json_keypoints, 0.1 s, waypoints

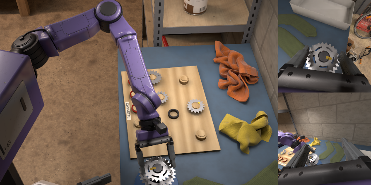R 505 -168 356, 73 68 -7, 69 -72 9, 94. L 561 53 144, 36 -63 -69, -87 -50 0, 87. Base. Camera 673 -536 1210, -18 62 -76, 96 28 0
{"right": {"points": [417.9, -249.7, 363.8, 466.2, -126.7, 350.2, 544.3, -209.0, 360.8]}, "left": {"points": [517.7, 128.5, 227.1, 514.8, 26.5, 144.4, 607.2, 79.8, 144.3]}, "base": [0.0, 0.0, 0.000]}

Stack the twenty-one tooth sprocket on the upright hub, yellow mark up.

{"right": {"points": [417.4, -250.5, 364.1, 465.6, -127.4, 350.5, 543.8, -209.7, 361.2]}, "left": {"points": [517.6, 129.1, 221.2, 519.1, 29.6, 138.6, 602.9, 77.9, 138.5]}, "base": [0.1, 0.0, 0.000]}
